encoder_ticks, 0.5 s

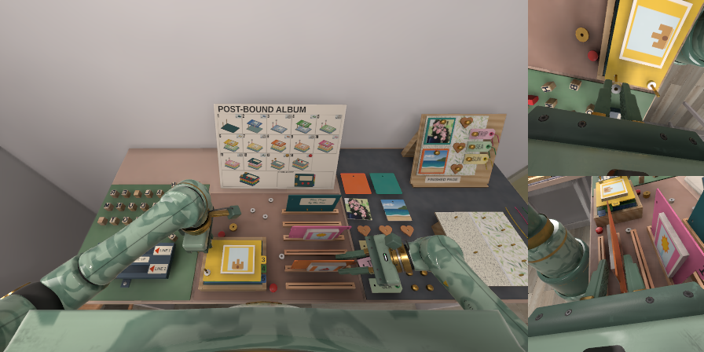R joints -16 36 -7 98 120 -86 -76, 253 -207 869, 1 87 -50, 100 0 3, 25. L joints 18 29 -47 118 80 -132 14, 307 150 895, 0 1 -100, -100 0 0, 15. Torso joints 445. Base. Head 0 54. Camera 107 0 1472, 58 0 -81, 0 -100 0
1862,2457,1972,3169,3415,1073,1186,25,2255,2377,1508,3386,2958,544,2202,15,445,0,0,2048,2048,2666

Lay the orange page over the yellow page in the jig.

1861,2455,1975,3168,3414,1074,1179,0,2254,2378,1507,3387,2956,545,2201,0,445,0,0,2048,2050,2666
